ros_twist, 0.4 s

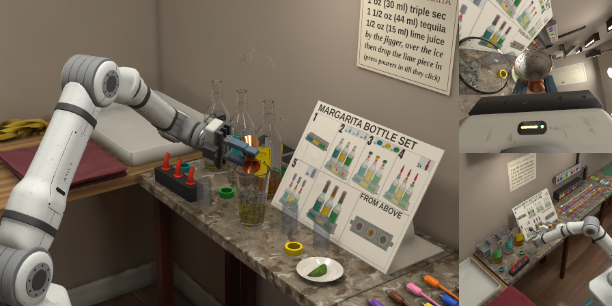R 631 226 201, 62 -76 -19, -9 -31 95, 30. Base. Camera 23 -1228 865, 33 86 -38, 93 -36 0

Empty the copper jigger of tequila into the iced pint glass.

twist: {linear: {x: 0.006, y: -0.020, z: -0.034}, angular: {x: 1.02, y: -0.34, z: 0.00}}
gripper: {position: 0.029}
cmd_vel: {linear: {x: 0.000, y: 0.000}, angular: {z: 0.000}}
